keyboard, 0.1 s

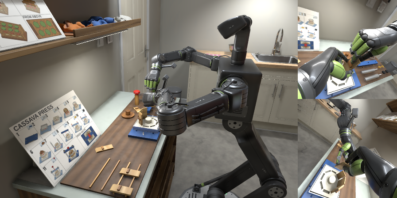R 30 461 1121, -8 96 -27, -26 -29 -92, 0, tips 15 36 124, 17 55 125, 6 44 73, -10 40 65, -21 39 58. L 25 492 1104, 22 58 79, 96 0 -27, 17, tips 16 -25 124, 15 -69 125, 6 -45 63, -10 -43 56, -22 -42 51. Base. Camera 699, 0 40 91, 100 0 0

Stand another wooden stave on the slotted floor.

R> middle 0 0 -2 ring 0 0 -2 little 1 0 -1 L> x15 thumb -1 3 0 index 0 -3 0
